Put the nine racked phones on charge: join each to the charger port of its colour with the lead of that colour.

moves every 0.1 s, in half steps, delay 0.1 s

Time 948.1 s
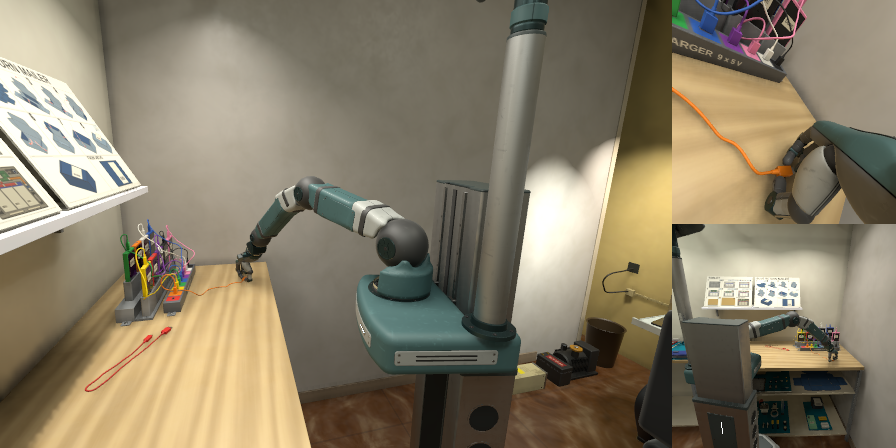C512 R412627565501600504431498573012t517527606i518564607m506544569e483527488

R498482488t500501500m500500504
R497484490t500502500m500500503
hold
Rt500501500
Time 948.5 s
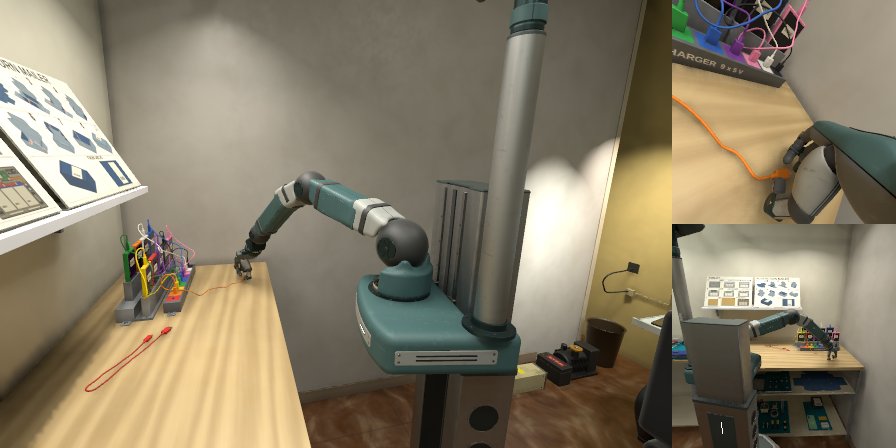C512 R412624563501600504431498572013t517527606i518565607m506544573e484524487

hold
hold
hold
hold
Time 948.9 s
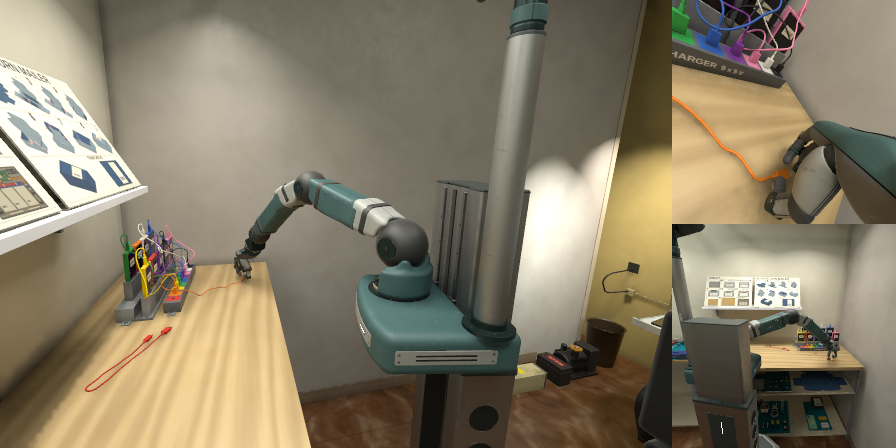C512 R412624563501600504431498572012t517528606i518565607m506544574e484524487

hold
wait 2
R500498500509488495500t500501500i500499500
R500498500517474488500t500503499i500498499m500500498
R498498501524464484500t500501500i500499500m499500500
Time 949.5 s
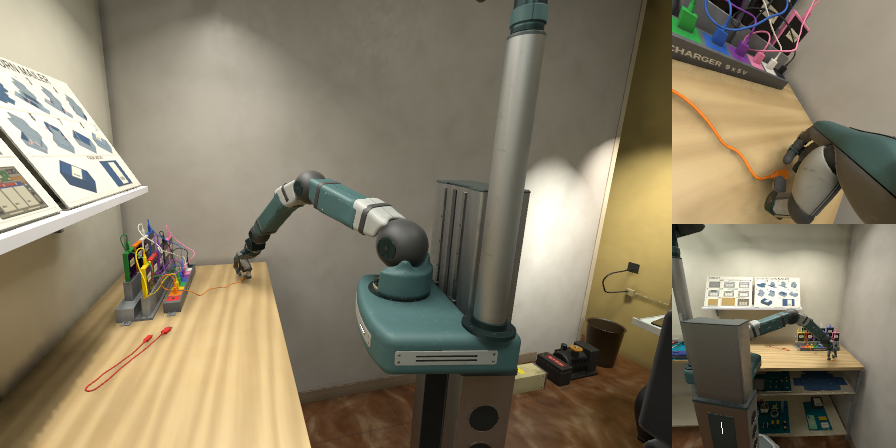C512 R412624563503600508426497568011t517528606i518565607m506544574e484524487

R498500501528460483500t500503499i500498499m500500498
R500500500529458480500t501500501i500500501m500500501
R500500500529460480500
R500500500531460480500t500499501
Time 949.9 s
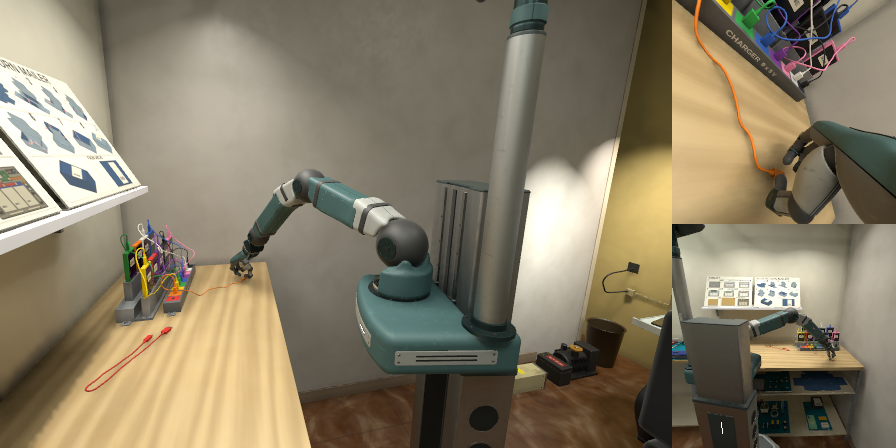C512 R412623564511593534408497539009t518530606i518564608m506544573e483522486

R500500500531460478500
R500500500531462478500
R500502500529464480500
R500506500526470483500
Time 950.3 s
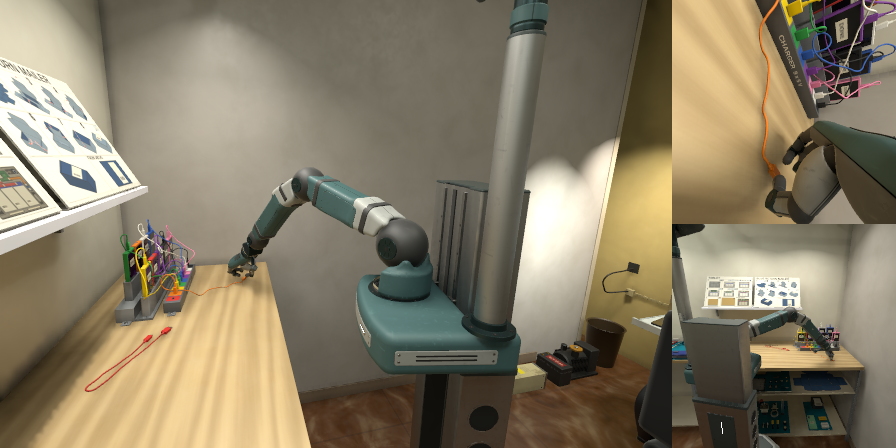C512 R412623565512583555401505514009t518530607i518564608m506544574e482522485

R502510499519478488500
R502516499510488493500
R500520500
R500514500
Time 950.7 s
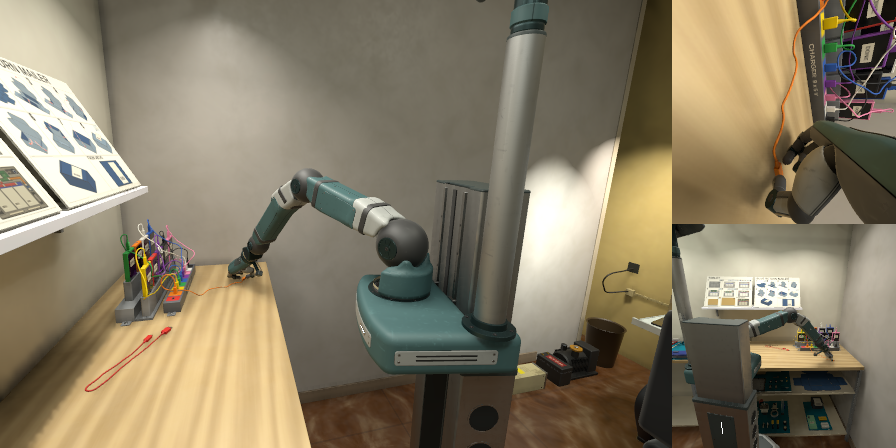C512 R412626566510574566401512502009t517530607i518564607m506544574e481523485

Rt500505500i500495501
Ri500496501
Ri500495500
Rt500503500i501494500
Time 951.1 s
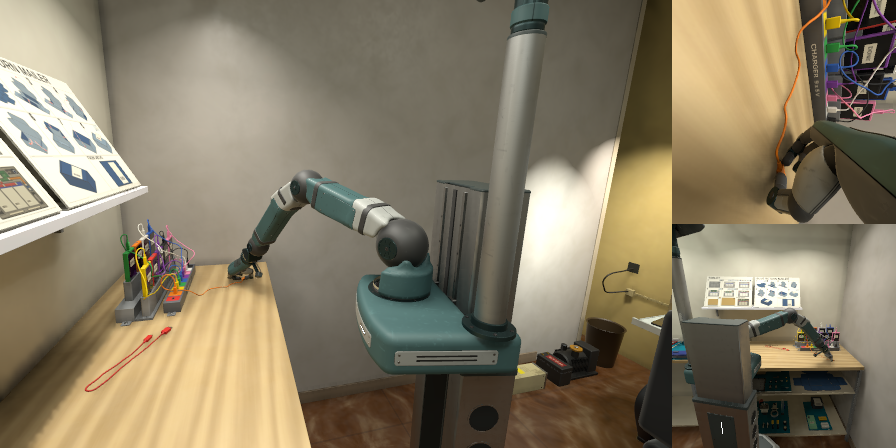C512 R412626565510574566401512502004t517534607i518561608m506544574e481523485

hold
Rt500500499i500497500
Rt500499498i500498498
Rt501500498m500500497
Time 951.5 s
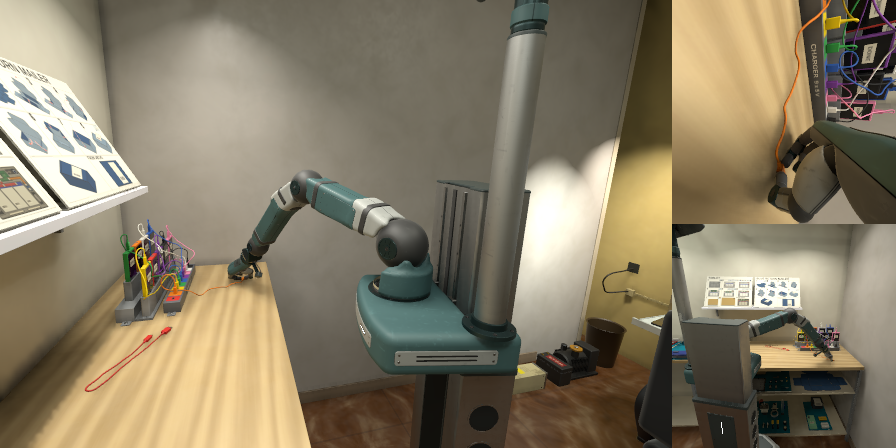C512 R412626565510574566401512502002t517534607i518559609m506544574e481523485

Rt501502499i501496498
Rm500500497
Rm500500497
Rt500502499m500500497
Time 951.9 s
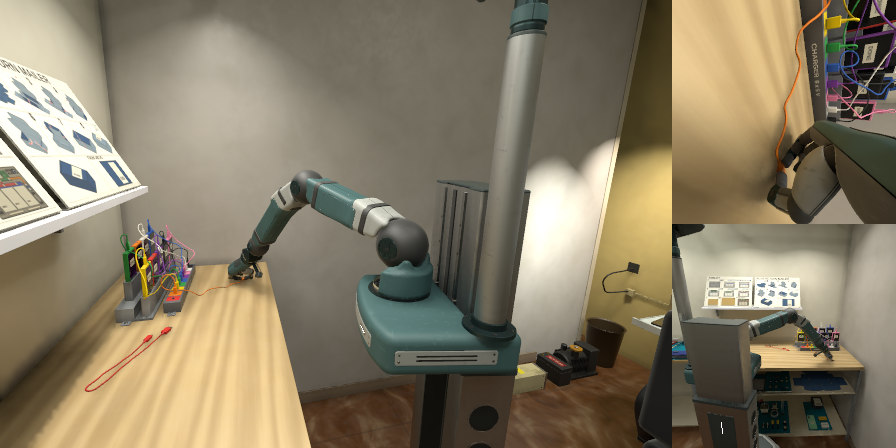C512 R412626565510574566401512502002t518534606i519558607m506544571e481524485

Rm500500497
Rm500500497
hold
R503504501498502501500
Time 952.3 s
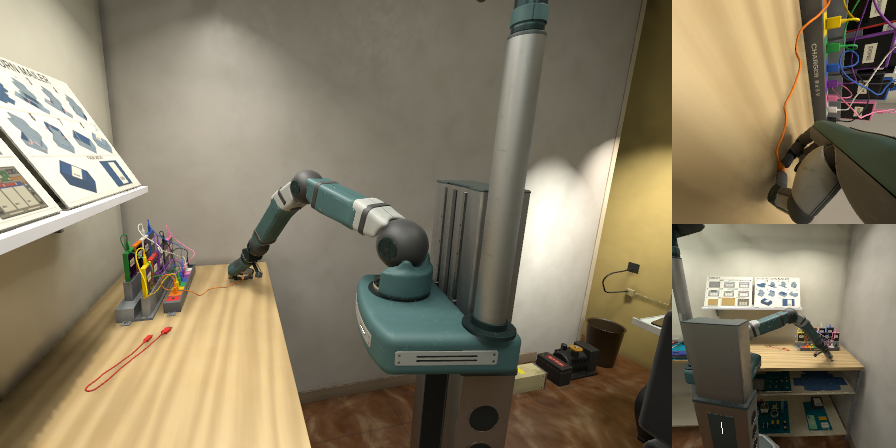C512 R412626565510574566401512502002t518534606i519558607m506544567e481524485

R503506501491510505500
R504506501482518510500
R504506501478522511500i500498500m500500501
R507508502478524511500
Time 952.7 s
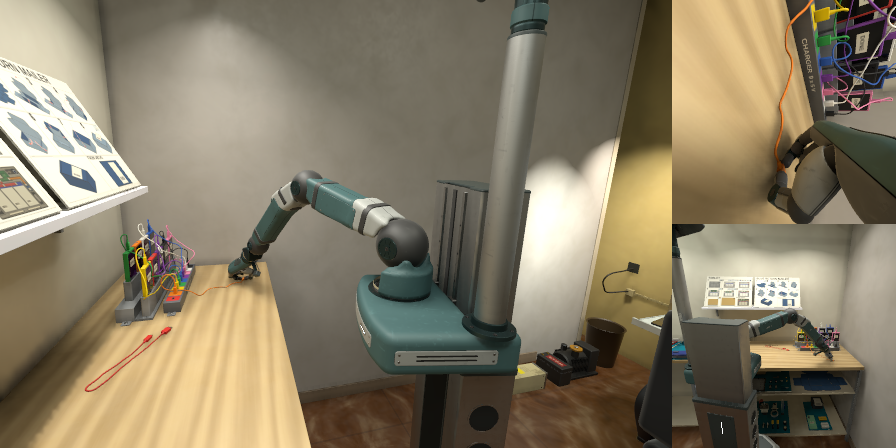C512 R412626565512581557401507512002t518534606i519558607m506544566e482524485

R507506502478524511500
R507506502478524511500t500501500
R507506502481526512500
R509506501481526512500m500500501
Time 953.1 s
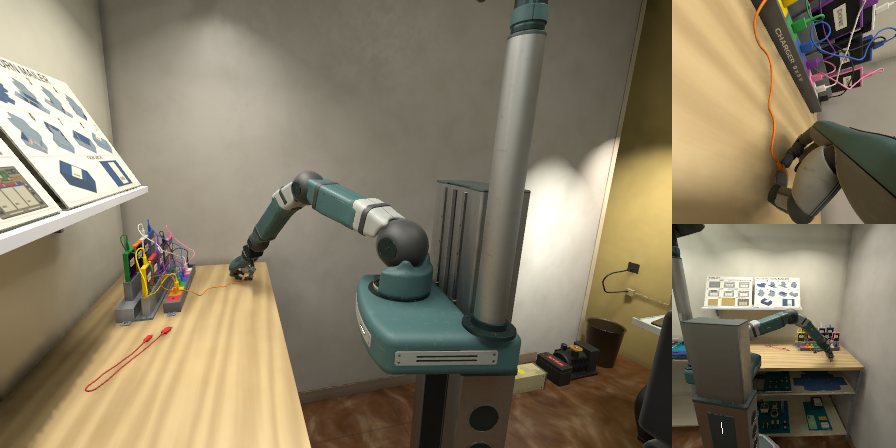C512 R413626565514589544404502526002t518534606i518558608m507544567e482524486

R509506501480526510500
R509506501480526510500
R507506502480526510500
R507506502480528510500
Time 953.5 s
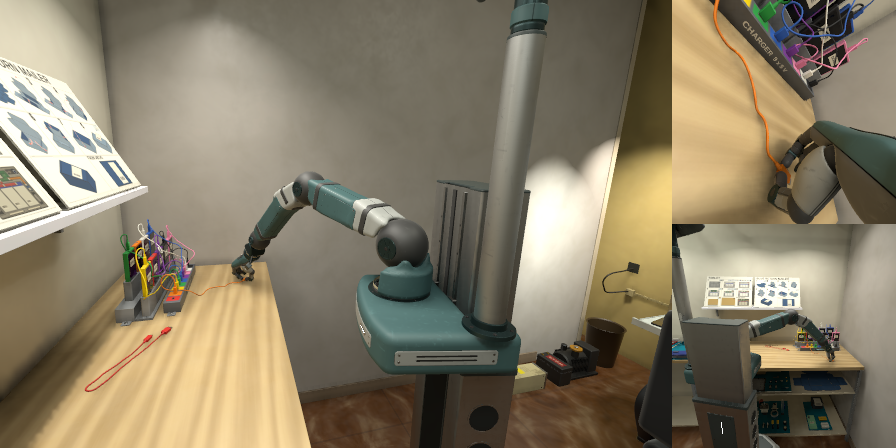C512 R414627564512596527411498546002t518534606i518558608m507544568e483525487

R507504502480528510500
R507504502480528510500
R506504500483528512500
R508504500485528513500
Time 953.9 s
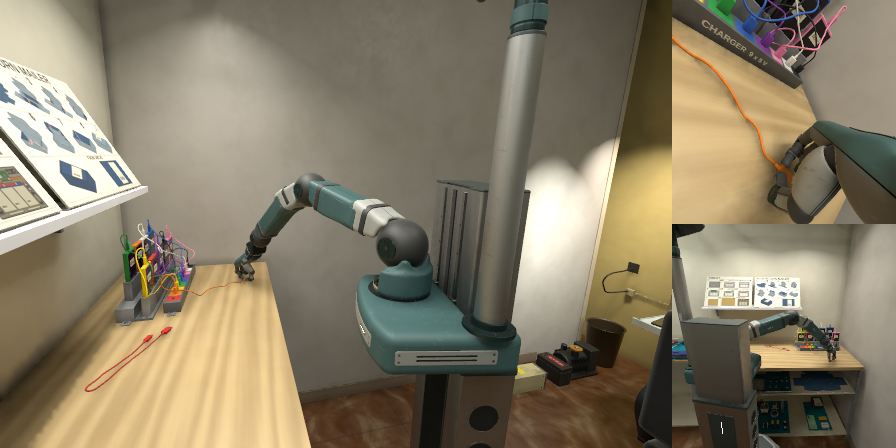C512 R414627564509599513420499561002t518534606i518558608m507544568e483526488

R508504500486528515500
R507504502488526514500
R504504501492516509500
hold
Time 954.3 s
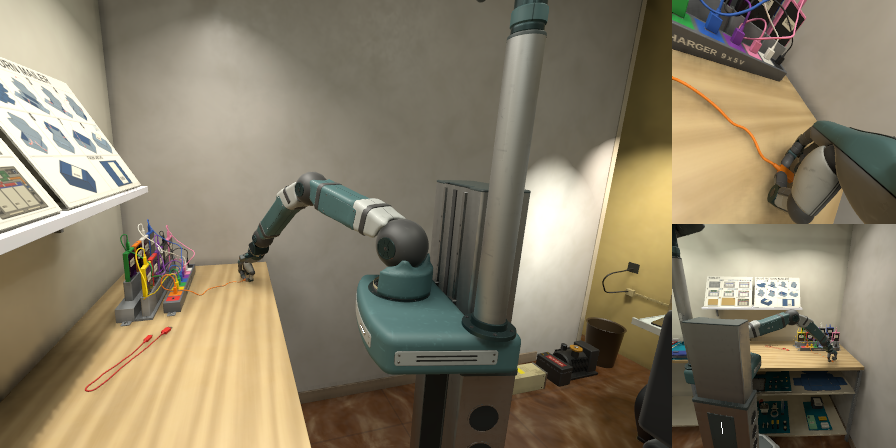C512 R415627563500600503433498574002t518534606i518558608m507544568e484525488

hold
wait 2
R500504500505490494500
R500506500511480488500
R500506500508484491500
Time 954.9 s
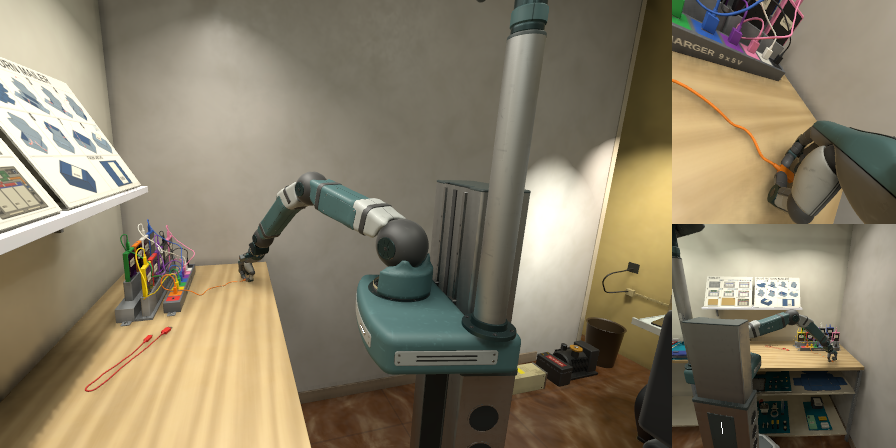C512 R415627563501600504431497573002t518534606i518558608m507544568e484525488

hold
hold
Rt500503499i501497499
Rt500507497i501493497
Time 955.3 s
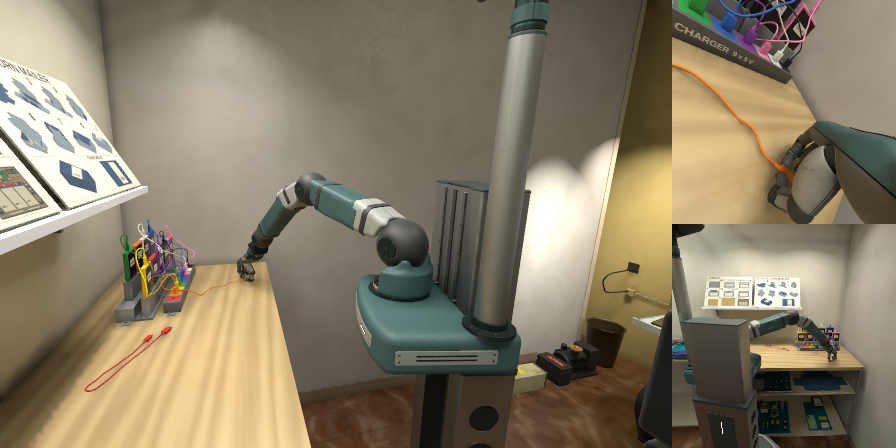C512 R415627564504600508426497568002t518534606i518557607m507544568e484525488

Rt501512494i502489494m500500499
Rt501514493i502487493m500500497
hold
Rm500500497
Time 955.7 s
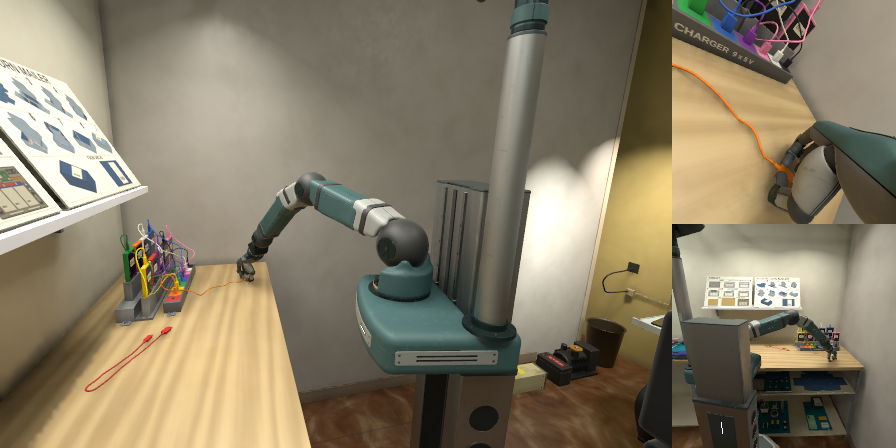C512 R415627564504600509426497568001t518534606i521557607m507544566e484525488

Rm500501498
Rm500501498
hold
hold
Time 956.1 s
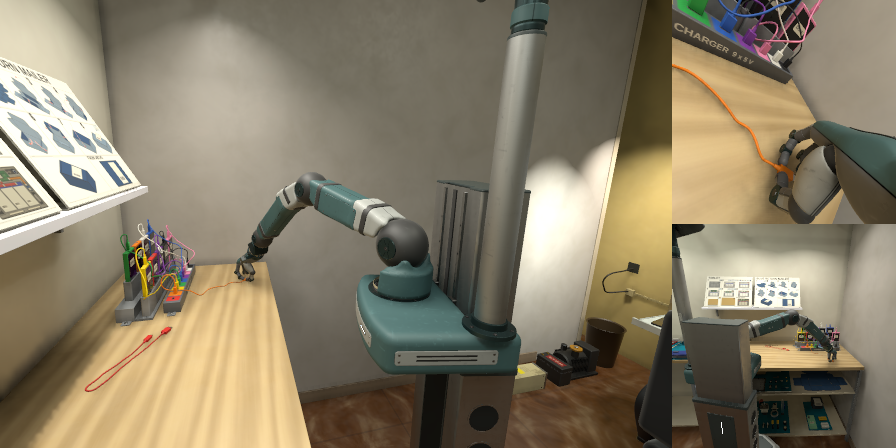C512 R415627564504600508426497568001t517535606i524556607m507545563e484525488

Rt504514492i498487492
Rt503510494i497490494
Rt503508496i497492496
Rt502506497i500494497
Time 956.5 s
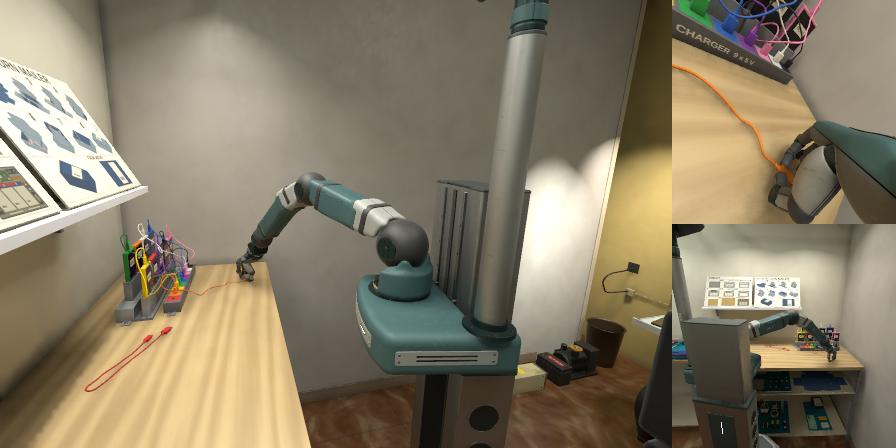C512 R415627563504600508426497567002t518534606i518557608m507545563e484525488

Rt502505498i501496498
Rt501504498
Rt501503499i500497499
Rm500500501
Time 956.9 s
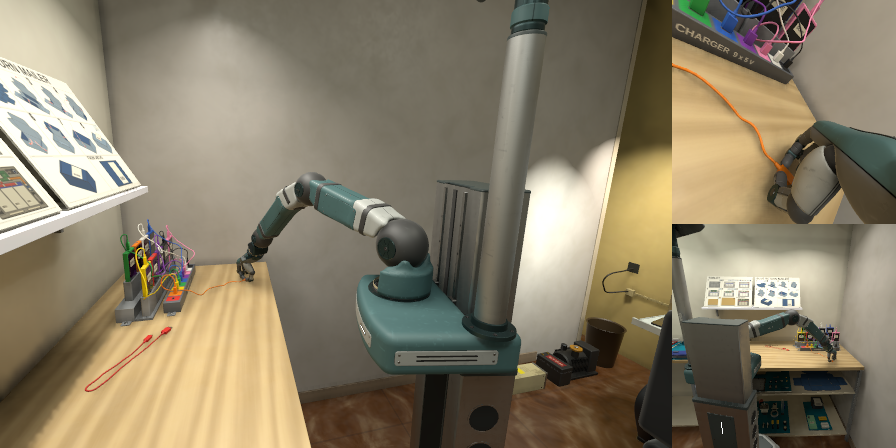C512 R415627564504600508426497567002t519534606i519557607m507545563e484525488

Rt500502499i500498499m500500502
hold
Ri500498500m500499503
R506504498498502501500
R518502492494512506500
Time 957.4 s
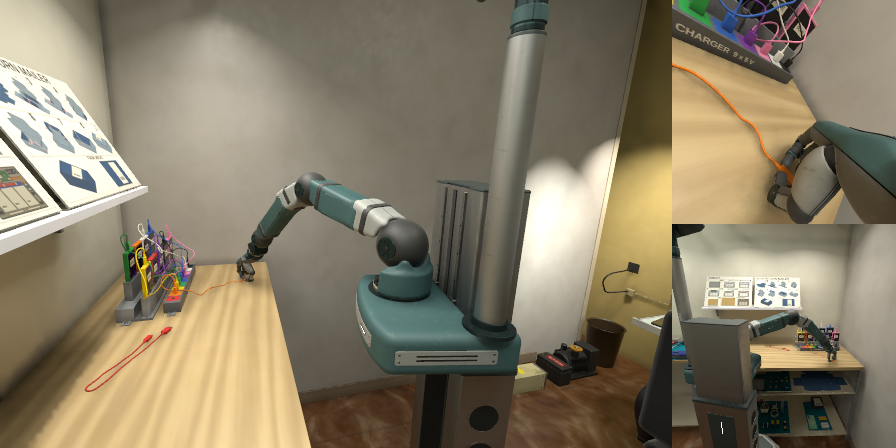C512 R415627563504600508426497568002t518534606i518557607m507544566e484525488

R533502485488522510500m500500502
R538500475487524512500
R535498470489522512500
R529500466490518509500
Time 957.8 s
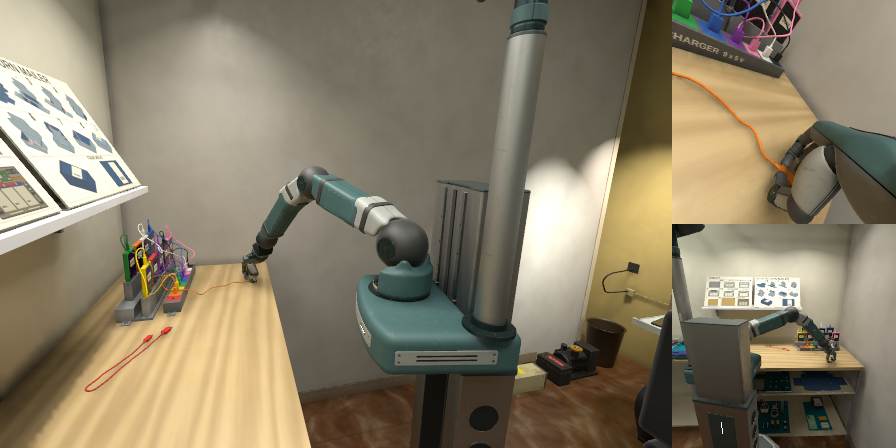C512 R421627559497600501437497578002t518534606i518557608m507544568e487517487

R524500463492514507500
R522500464494510506500
R519502467
R509502481503492497500
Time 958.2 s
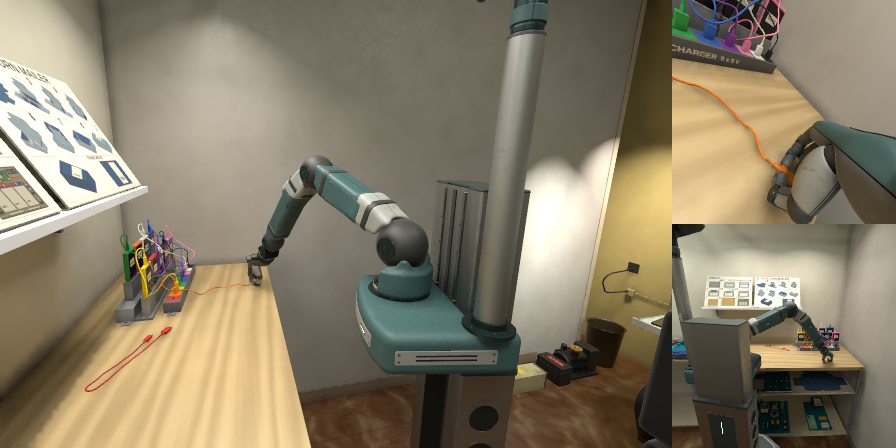C512 R425627552492600497444498583002t518534606i518557608m507544568e488512485

R500502494509480489500
R494504500512474486500
R494504500514474485500
R496504499510482491500
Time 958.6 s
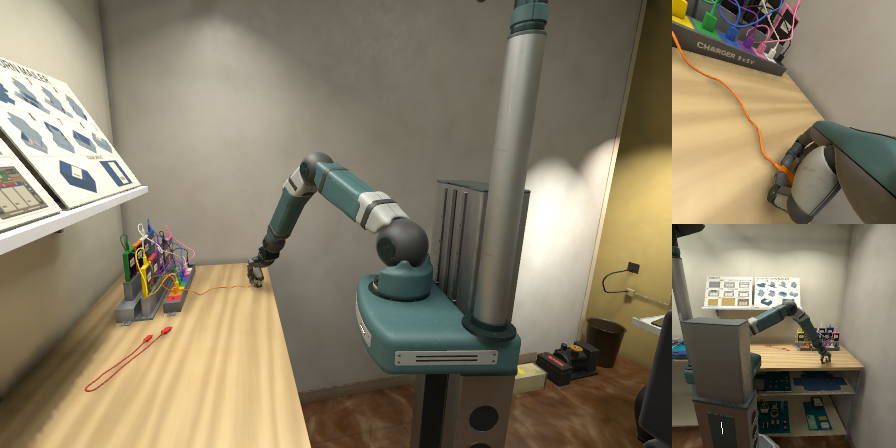C512 R426627550499600503433497574001t518534606i518557608m507544568e488511484

hold
hold
hold
hold
R500502500t500501500i500499500
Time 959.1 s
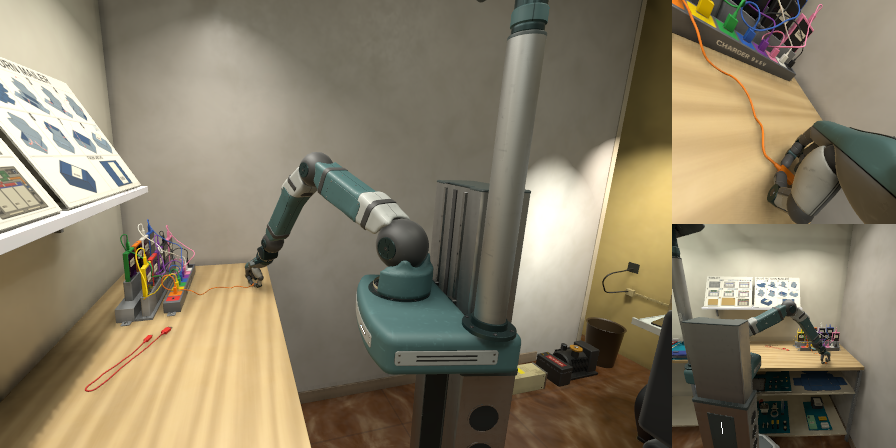C512 R426627550502600506429497571001t518534606i518557608m507544568e488511484

R500500500t500500501i500499500
Rt500498500i500502500
R501500502t500496500i499504500
R503500503
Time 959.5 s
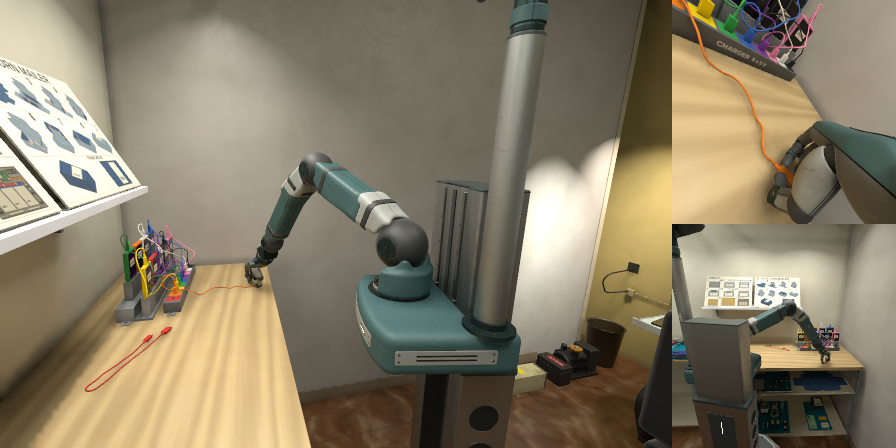C512 R426627550502600506429497570004t518532606i518559608m507544568e487511484

hold
R503500503
Ri500501500
hold
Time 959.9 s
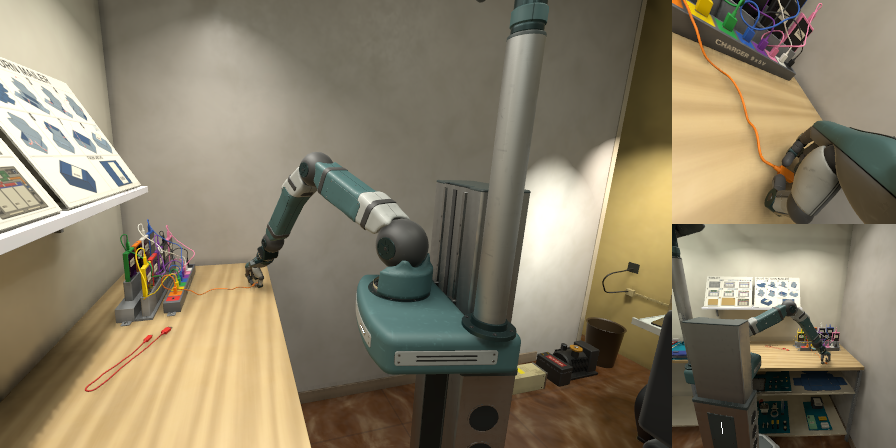C512 R426627551502600506429497571008t518530606i518561608m507544568e488511484

hold
hold
hold
Rt500499500
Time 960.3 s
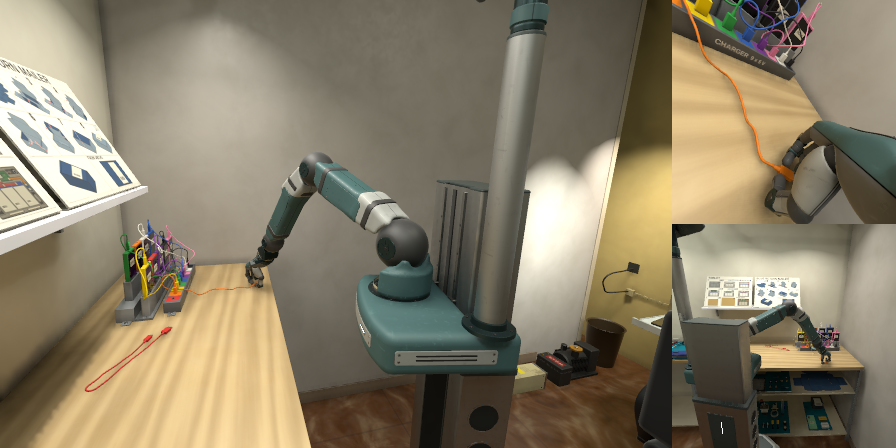C512 R426627551502600506429497571008t518530606i518562608m507544568e488511484

hold
R500500500499498498500
R501498502503494495500
R503500503503494497500t500502500
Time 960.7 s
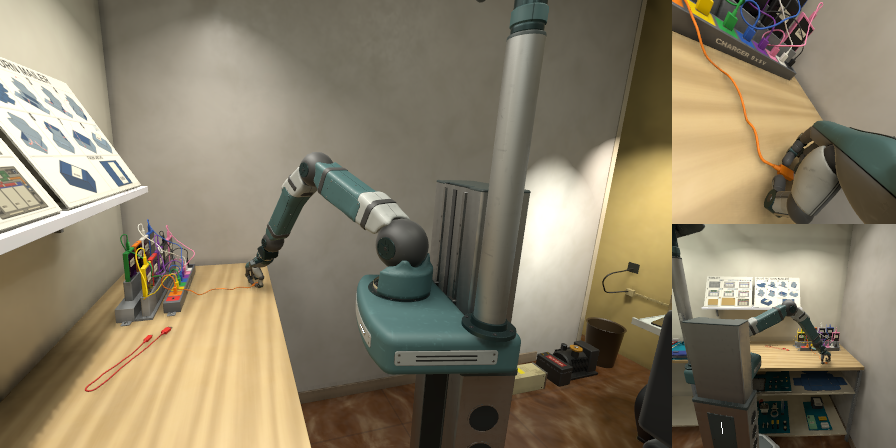C512 R427627551503600507428498569009t518529606i518562608m507544568e488511484

R503504503503496497500i500501500m500500502
R501508502m500500504
R500506500500500500500
R500506500t499500500i499502500
